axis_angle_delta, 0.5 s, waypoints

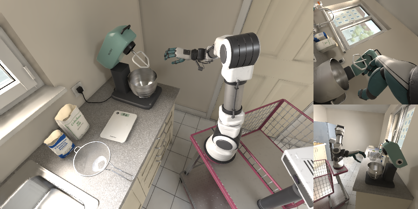R 363 -611 293, 50 -62 -61, 74 -6 67, 50, tips 15 16 124, 21 80 125, 4 81 125, -12 82 122. Camera 715 157 809, -21 -64 -74, -94 35 -4

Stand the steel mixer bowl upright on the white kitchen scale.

position: 2.5 -1.2 -3.6; rotation: -0.46 0.66 0.59 14.0; gripper: 5.3; thumb: 0.0 -0.3 0.0; index: 0.0 0.1 0.0; middle: 0.0 -0.1 0.0; ring: 0.0 -0.1 0.0
